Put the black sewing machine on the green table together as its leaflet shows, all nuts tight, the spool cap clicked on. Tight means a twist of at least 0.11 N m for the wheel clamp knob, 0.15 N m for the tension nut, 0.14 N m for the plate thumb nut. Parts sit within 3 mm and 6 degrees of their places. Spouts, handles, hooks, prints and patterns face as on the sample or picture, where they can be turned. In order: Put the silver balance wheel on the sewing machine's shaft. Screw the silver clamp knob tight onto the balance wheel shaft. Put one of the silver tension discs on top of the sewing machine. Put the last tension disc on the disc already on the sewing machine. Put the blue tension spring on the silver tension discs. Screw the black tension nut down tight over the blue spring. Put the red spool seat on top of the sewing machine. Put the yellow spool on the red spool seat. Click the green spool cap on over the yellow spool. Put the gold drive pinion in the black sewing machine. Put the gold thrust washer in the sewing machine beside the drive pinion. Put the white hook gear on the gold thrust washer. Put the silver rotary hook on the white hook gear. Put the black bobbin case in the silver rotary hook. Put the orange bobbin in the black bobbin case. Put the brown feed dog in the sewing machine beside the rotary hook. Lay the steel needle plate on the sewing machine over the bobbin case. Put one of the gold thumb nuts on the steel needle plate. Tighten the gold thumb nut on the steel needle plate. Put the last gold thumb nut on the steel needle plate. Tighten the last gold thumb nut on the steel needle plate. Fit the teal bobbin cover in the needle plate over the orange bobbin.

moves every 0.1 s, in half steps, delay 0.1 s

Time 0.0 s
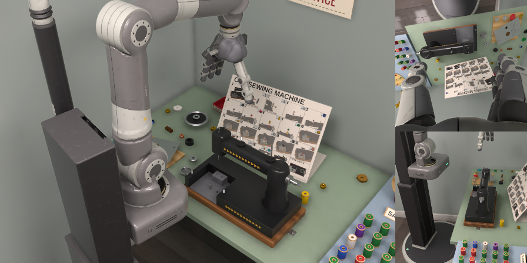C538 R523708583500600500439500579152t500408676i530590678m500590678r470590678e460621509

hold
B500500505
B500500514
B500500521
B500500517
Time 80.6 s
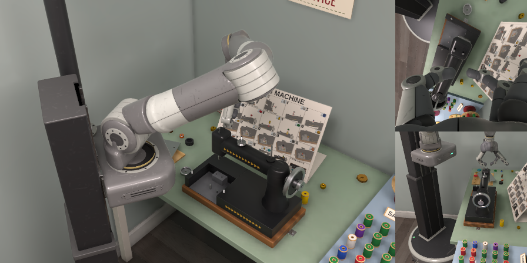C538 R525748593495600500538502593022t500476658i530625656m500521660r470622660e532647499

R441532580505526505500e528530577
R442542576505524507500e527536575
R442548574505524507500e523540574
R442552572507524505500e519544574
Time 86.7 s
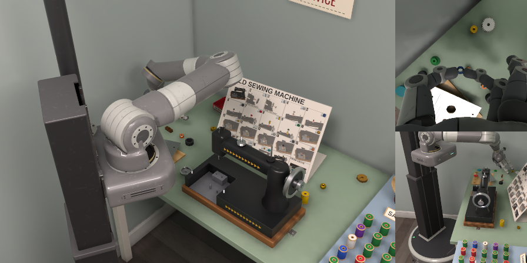C538 R457805679498594535600499510009t500481658i530606670m500514660r470608670e519700592

R561448431498496502500
R559450430498494502500
R561450431498494500500
R561450431498496500500e541454417
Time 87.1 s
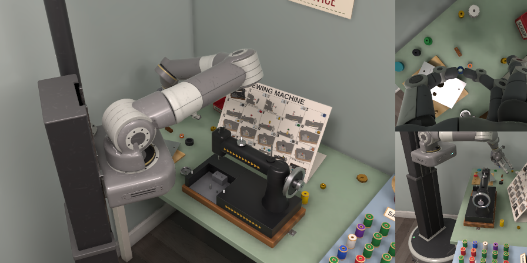C538 R471794663496594535599499514009t500482658i530606670m500514660r470608670e533689575

R559450432498496500500e541458409
R559450430498494500500
R561448431
R561450431498496500500
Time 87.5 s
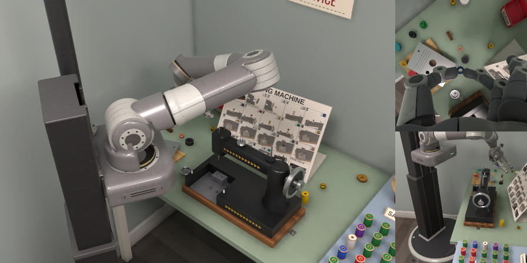C538 R484782648495594534599499517009t500482658i530606670m500514660r470608670e541679555

R559450432500494502500
R561450431500494502500e507462390
R561450431498496500500e501466391
R559450432498496500500e494470394
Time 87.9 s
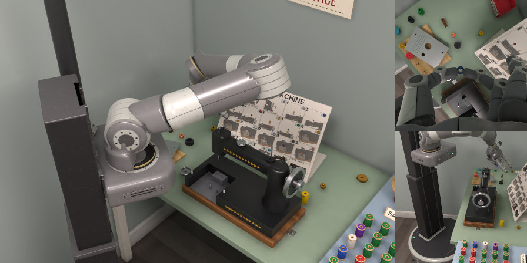C538 R498771632494594534598499521009t500482658i530606670m500514660r470608670e544669531

R559450432498494500500e486470395
R561450431e481474392
R561452431500496502500
R562454429500494502500
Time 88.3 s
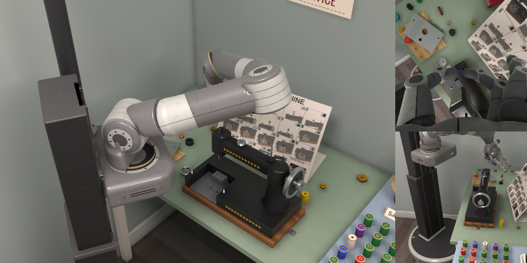C538 R511760616493594534597499524009t500482658i530606670m500514660r470608670e541662507

R560456426498494500500
R558462426498496500500e464496407
R553472423500496500500
R547484420500496500500
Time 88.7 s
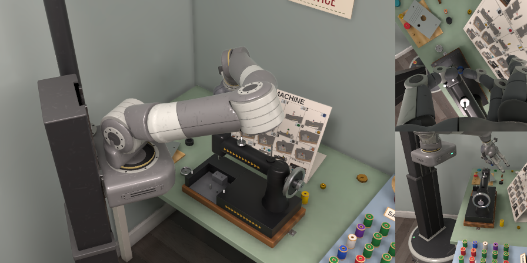C538 R524751600491594533596499528009t500482658i530606670m500514660r470608670e534660484

R538496425498496500500
R529502434498496500500e467510442
R523506445
R519506456500498500500
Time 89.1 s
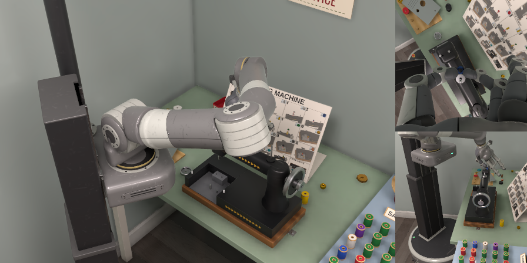C538 R531750584491594533595499531009t500482658i530606670m500514660r470608670e524661467

R513504470
R509502479
R504502488498500500500
hold
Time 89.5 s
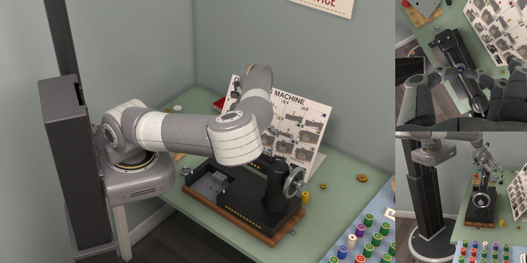C538 R534751577490594533595499531009t500482658i530606670m500514660r470608670e520662461

hold
hold
hold
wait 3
R502504500
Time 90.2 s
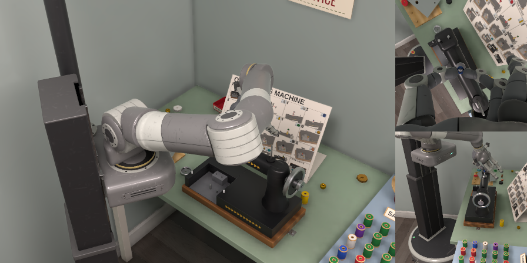C538 R534751577490594533595499531009t500482658i530606670m500514660r470608670e520662461

R502506498t500502499m500495497
R502508498
R500510498
R500510500
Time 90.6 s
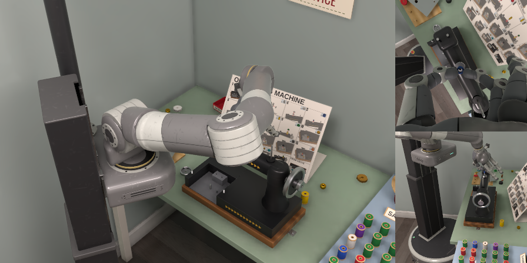C538 R534752577490594533595499531009t500481658i530606670m500514660r470608670e520662461

R500510502
R500510500
R498510500
R498508500
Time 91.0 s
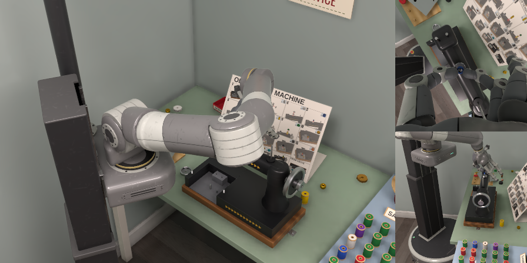C538 R534755577490594533595499531009t500481658i530606670m500514660r470608670e521663461

R500508500
R500510500e504512499
R500510500
R500508500
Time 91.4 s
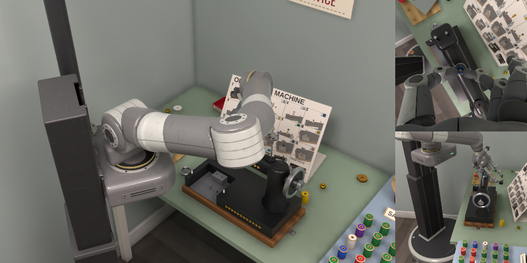C538 R534757577490594533595499532009t500481658i530606670m500514660r470608670e521665461

R500506500
R500504500
hold
hold
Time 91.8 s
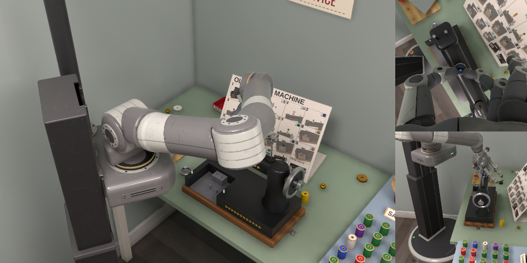C538 R534758577490594533595499531009t500481658i530606670m500514660r470608670e522665461

Rt500502499m500497498
Rt500501500m500499500r500502499
Rt500499500m500501500r500501500
Rt500498500m500502500
hold
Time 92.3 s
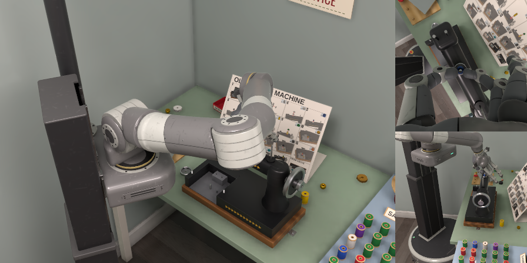C538 R534758577490594533595499531010t500481658i530606670m500514660r470608670e522665461

Rt500499500i500508495m500503500r500507495
Ri500512492r500511491
Ri500514490r500510492
Ri500510492r500509492
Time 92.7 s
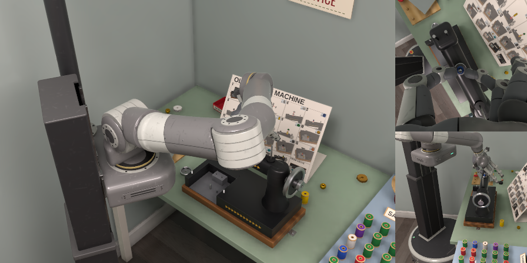C538 R534758577490594533595499531014t500480658i530615665m500517660r470616664e522665461

Ri500507494r500507495
hold
R500498500i500503498
R500488500r500501499
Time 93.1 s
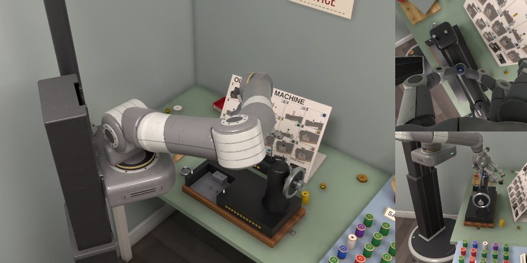C538 R534758577490594533595499531015t500480658i530623658m500517660r470623658e522665461

R500476500t500501500r500501499
R500464500
R500460500
R500474500
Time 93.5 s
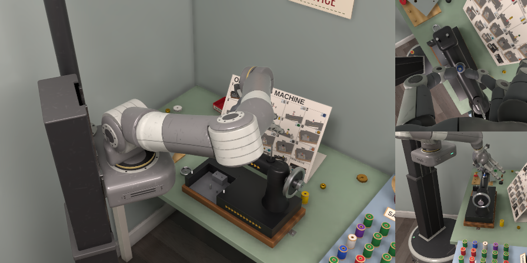C538 R534752577491594533595499531014t500480658i530625657m500517660r470624657e520663461

hold
R500500500
hold
Rm500500501
Rt500493507m500507507
Rt500472519m500528518
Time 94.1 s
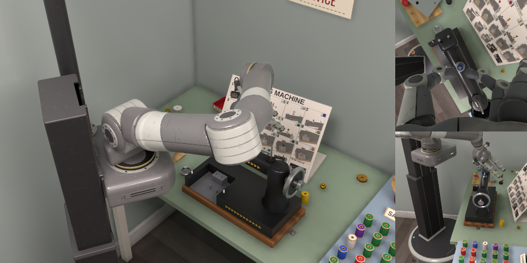C538 R534750577490594533595499531015t500480658i530625657m500518661r470624657e519661461

Rt500449520m500554519
Rt500442511m500561509
Rt500455501
Rt500473496m500521496
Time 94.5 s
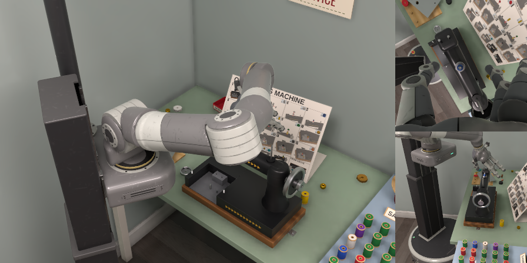C538 R534750577490594533595499531127t500427680i530625657m500578681r470624657e519662461

Rt500486496
hold
R498498502t500500499m500497500
R479488515t500510499m500488500
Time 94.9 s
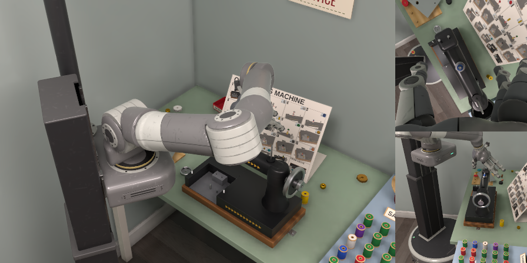C538 R534750577490594533595499531152t500409676i530625657m500590678r470624657e519662461

R456476534500500502500t500511500m500488500e513490522
R435476551t500511500m500489500e522486538
R428482560498498502500t500508500m500489500e530482551
R425498565t500507500m500489500e538484567
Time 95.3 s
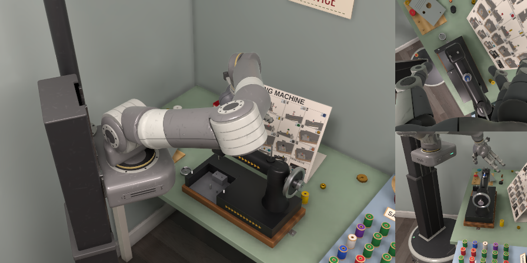C538 R523745585490594532595500531130t500421676i530625657m500575678r470624657e522659465

R427516567500500502500t500506500m500489500e543490578
R431530566t500507499m500489500e543494586
R433540566500500502500t500507499m500488500e546500594
R432546562t500508499m500488500
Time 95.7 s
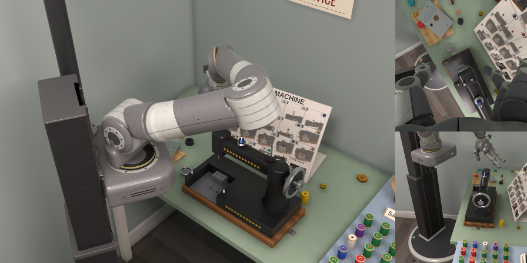C538 R508750600489594531595501532108t500429676i530625657m500561678r470624657e531656483

R432550560502502502500t500508500m500488500
R432550558t500509500m500488500
R432552556502502500500t500509500m500488500e525520609
R434552557t500510500m500488500e519526614
